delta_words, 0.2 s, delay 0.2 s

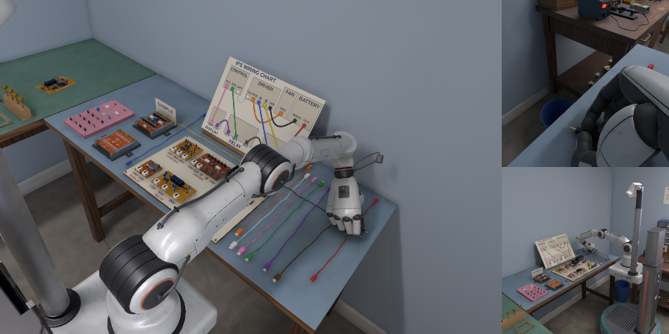R 462 901 732, 46 87 -16, -33 0 -95, 0, tips 25 53 154, 26 78 156, 9 62 100, -14 58 89, -30 57 81. Base. Camera 1719, 7 66 74, 99 -11 0

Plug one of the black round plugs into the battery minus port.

R right 2 up 7 near 3 tipaway 0t501508497i501492496m500500498r500500499l500500499
